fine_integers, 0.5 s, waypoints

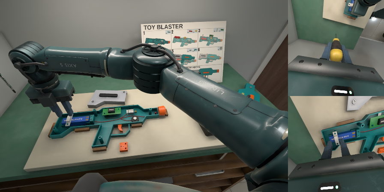R 492 132 89, 0 0 -100, -21 -98 0, 26. L 586 277 300, 0 -1 -100, -98 21 0, 29. Base. Head -19 43. Camera 108 -27 458, 69 -24 -68, -33 -95 0
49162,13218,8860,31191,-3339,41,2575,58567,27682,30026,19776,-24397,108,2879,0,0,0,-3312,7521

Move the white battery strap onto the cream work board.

49054,13108,6404,31254,-3147,-69,2575,58565,27669,30020,19778,-24397,109,36,75,-40,9,-3264,7499
